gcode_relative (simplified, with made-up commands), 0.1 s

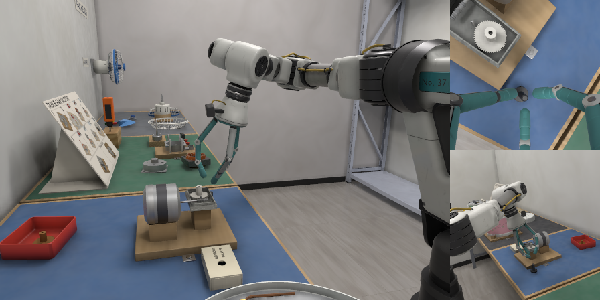R 422 -328 93, 28 -9 -95, 17 -97 14, 25, tips 0 -19 199, 16 9 200, -16 9 199. Camera 505 446 357, -14 -96 -24, -99 15 0

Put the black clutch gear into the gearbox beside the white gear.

G91 G1 X-0.4 Y-1.4 Z-4.4 A0.0 B0.0 C-0.3 S24.7
